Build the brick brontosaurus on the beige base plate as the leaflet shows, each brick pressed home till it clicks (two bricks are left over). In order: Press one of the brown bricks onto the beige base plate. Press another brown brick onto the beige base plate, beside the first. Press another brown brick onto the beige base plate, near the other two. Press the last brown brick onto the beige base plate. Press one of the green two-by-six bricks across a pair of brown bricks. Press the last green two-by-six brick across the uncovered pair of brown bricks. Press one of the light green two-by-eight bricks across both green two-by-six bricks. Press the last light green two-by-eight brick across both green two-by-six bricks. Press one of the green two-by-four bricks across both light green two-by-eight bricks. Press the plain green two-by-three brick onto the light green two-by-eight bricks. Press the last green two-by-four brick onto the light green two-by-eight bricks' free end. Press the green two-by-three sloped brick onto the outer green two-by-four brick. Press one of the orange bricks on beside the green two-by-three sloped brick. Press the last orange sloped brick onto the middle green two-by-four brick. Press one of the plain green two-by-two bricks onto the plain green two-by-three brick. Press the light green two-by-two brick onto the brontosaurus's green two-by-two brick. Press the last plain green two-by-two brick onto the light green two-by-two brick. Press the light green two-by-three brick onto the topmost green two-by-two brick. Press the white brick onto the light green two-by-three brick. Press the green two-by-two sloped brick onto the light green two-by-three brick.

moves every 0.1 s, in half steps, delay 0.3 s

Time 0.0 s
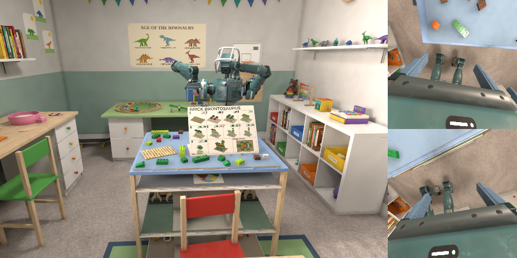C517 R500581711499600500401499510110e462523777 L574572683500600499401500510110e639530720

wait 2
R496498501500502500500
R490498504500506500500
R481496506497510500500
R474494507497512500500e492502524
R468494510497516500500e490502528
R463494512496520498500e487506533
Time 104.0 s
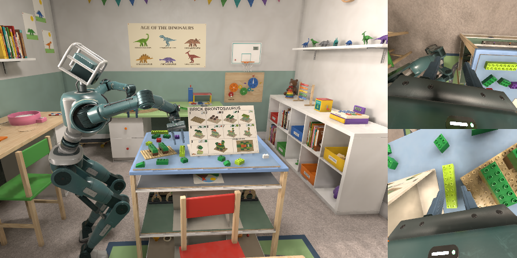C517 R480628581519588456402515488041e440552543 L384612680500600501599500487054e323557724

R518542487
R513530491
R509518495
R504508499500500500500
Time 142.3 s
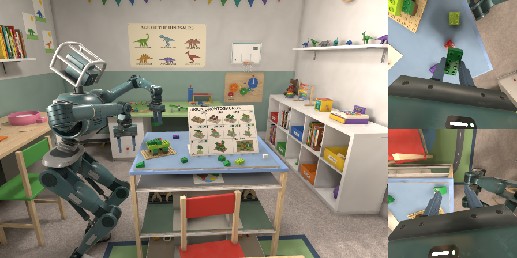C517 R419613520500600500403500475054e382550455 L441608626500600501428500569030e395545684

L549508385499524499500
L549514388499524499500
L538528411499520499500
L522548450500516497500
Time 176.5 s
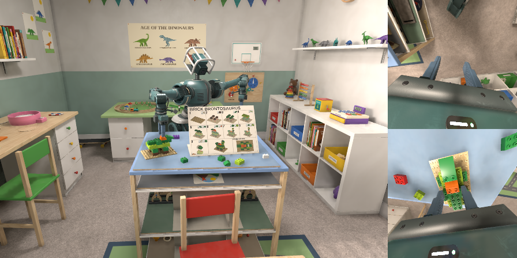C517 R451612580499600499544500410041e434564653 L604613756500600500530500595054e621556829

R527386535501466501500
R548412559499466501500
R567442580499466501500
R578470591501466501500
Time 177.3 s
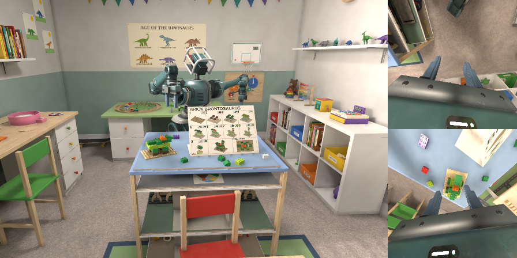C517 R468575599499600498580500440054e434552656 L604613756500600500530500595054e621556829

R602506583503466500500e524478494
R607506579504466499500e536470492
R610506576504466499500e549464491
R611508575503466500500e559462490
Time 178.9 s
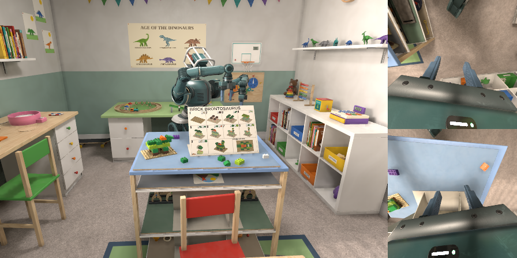C517 R560575657499600499593501536054e484531658 L604613756500600500530500595054e621556829

R620546516501466499500
R593580510501466499500
R565606506501466499500
R535624500501466499500
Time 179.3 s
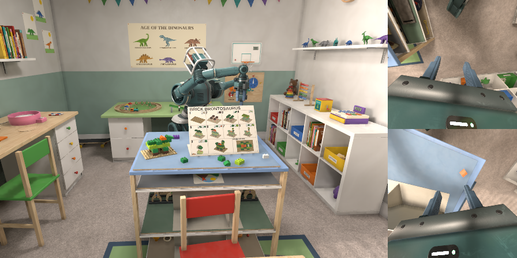C517 R587578663499600500581501559054e511535668 L604613756500600500530500595054e621556829

R517630498501466499500
R506630497500466497500
R501624499500468497500
R500606500500472500500
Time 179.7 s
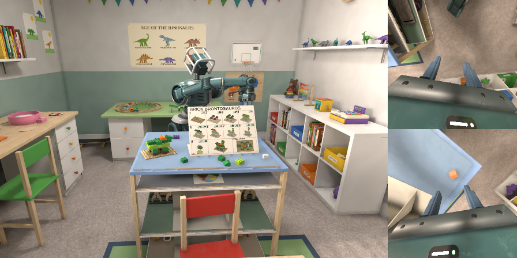C517 R598601664499600500564501577054e525548673 L604613756500600500530500595054e621556829

R501584501500480500500
R501548501500490500500
R500516500500496500500
hold
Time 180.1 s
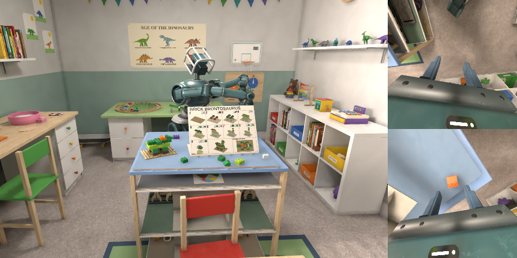C517 R599625664499600500545501589054e525559668 L604613756500600500530500595054e621556829

R500498500
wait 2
R499514499501506499500
R500530497503510497500
R499538499e500512497
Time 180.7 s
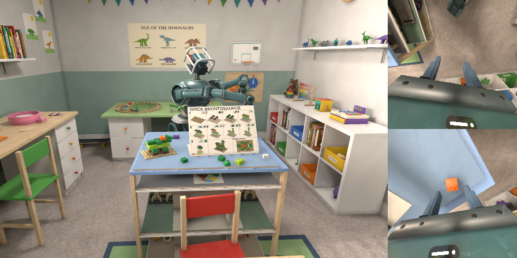C517 R599629664499600500542501591054e526563668 L604613756500600500530500595054e621556829

R500536500
R501528501
R500518500
R500508500
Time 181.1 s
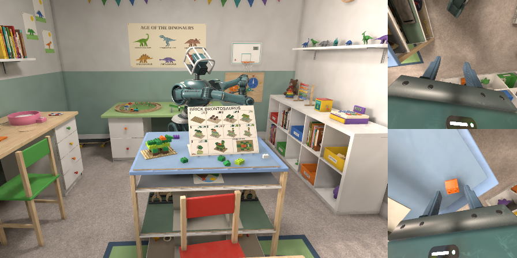C517 R599634664500600501546499589054e525565667 L604613756500600500530500595054e621556829

hold
hold
hold
R500500500500500500460
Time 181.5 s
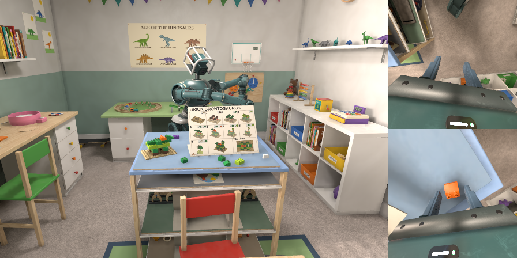C517 R599638664500600501546499589054e526567667 L604613756500600500530500595054e621556829

R500500500500500500460
R500500500500500500460
R500500500500500500460
R500500500500500500467
hold
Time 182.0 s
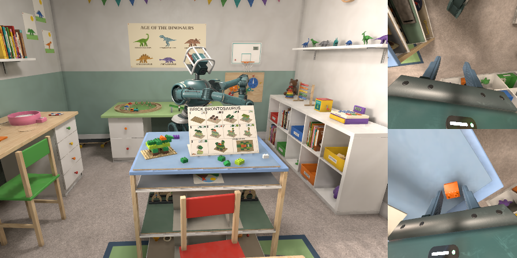C517 R599638664500600501546499589042e526567667 L604613756500600500530500595054e621556829

R500476500
R500436500500498500500
R499400499500494500500
R499380499500490500500
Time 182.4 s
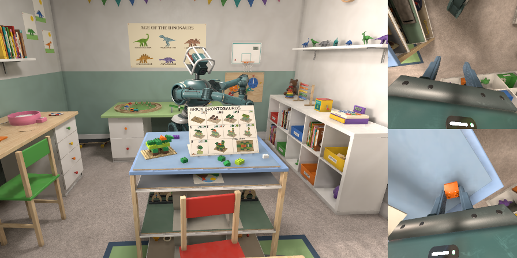C517 R599638664500600501546499589030e526567667 L604613756500600500530500595054e621556829

R494372500500486500500
R489370499499486501500
R469380496499486501500
R441394492499486501500
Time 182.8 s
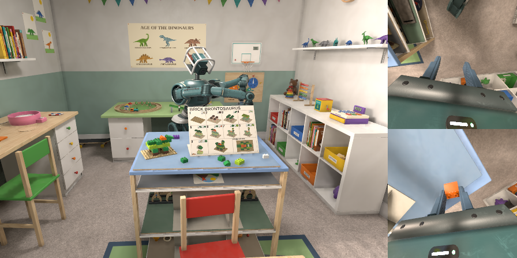C517 R599620664501600501542499591030e524558668 L604613756500600500530500595054e621556829

R410422487500486500500
R386456485501486501500e389460447
R374484480501486501500e377476445
R371496471501486501500e376492450
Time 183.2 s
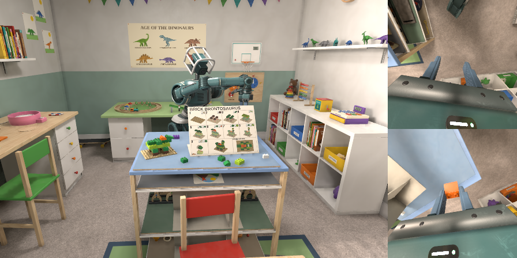C517 R592594663501600500532500595030e517545667 L604613756500600500530500595054e621556829

R372500463501484501500
R375502454501484504500
R376502447500486503500
R379502445501486501500
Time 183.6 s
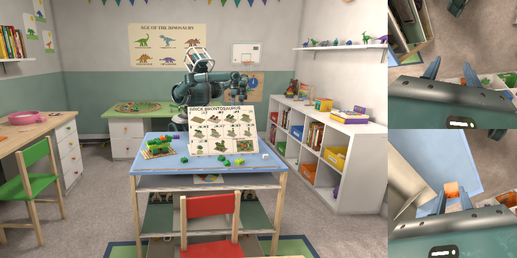C517 R567588659502600500522500598030e492539655 L604613756500600500530500595054e621556830

R381502441501486501500e388530493
R381502438500486503500e394532502
R383502436500486503500e399538508
R386502434501486501500e410542511
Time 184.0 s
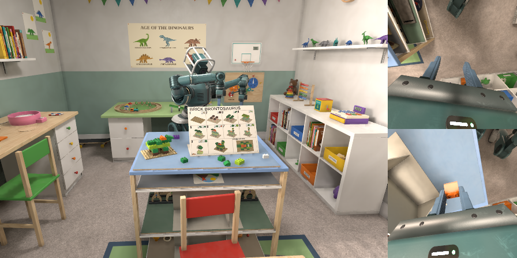C517 R541588649501600500511499599030e467544650 L604613756500600500530500595054e621556830

R386500431501486501500e417542516
R387500430499486501500e427544518
R390502427499484501500e435540521
R390502424501484501500
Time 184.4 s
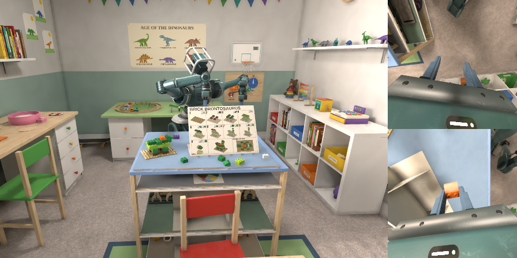C517 R516588636501600501501499600030e445552651 L604613756500600500530500595054e621556830

R392500423501486501500
R393500418499486501500
R398500414499486501500
R399500410499486501500
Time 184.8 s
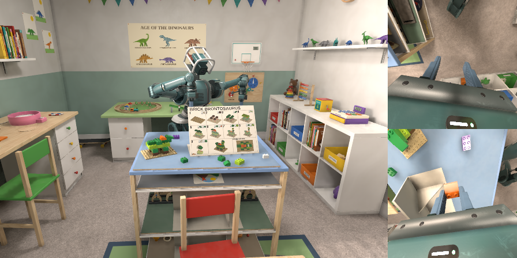C517 R492588621501600501489499599030e432560655 L604613756500600500530500595054e621556830

R404502406499486501500
R407504404500486503500e525478488
R417510408500486503500
R429518419499488501500
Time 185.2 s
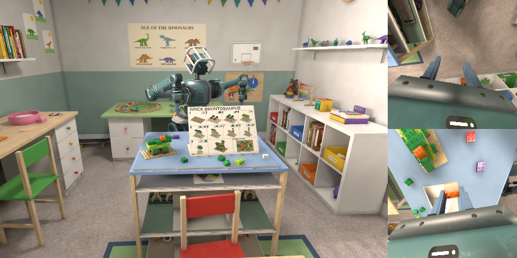C517 R470588604502600501479500598030e428563657 L604613756500600500530500595054e621556830

R438530426499488501500
R452556441499488501500
R468592459499488501500
R483604475499488501500
